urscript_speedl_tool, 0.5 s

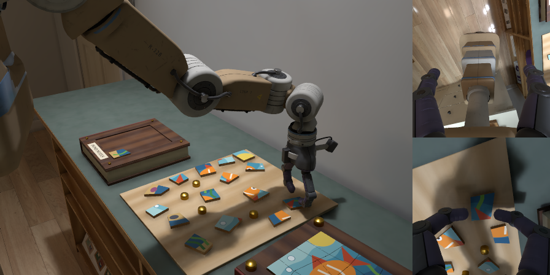R 192 525 746, 0 100 0, 25 0 -97, 35, tips 0 -26 130, 0 26 131. L -508 221 723, 0 100 0, 96 0 27, 126, tips 0 75 146, 0 -74 147. Base. Camera 551, -1 44 90, 100 3 0

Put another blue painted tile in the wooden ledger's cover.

speedl(in_tool([-0.003, 0.001, 0.023, 0.00, 0.00, 0.00]), a=5) # right
rq_move(184) # right
set_thumb([0.000, 0.000, 0.000]) # right
set_index([0.000, 0.000, 0.000]) # right
speedl(in_tool([0.000, 0.000, 0.000, 0.00, 0.00, 0.00]), a=5) # left
rq_move(0) # left
set_thumb([0.000, 0.000, 0.000]) # left
set_index([0.000, 0.000, 0.000]) # left
set_base([0.000, 0.000, 0.000])
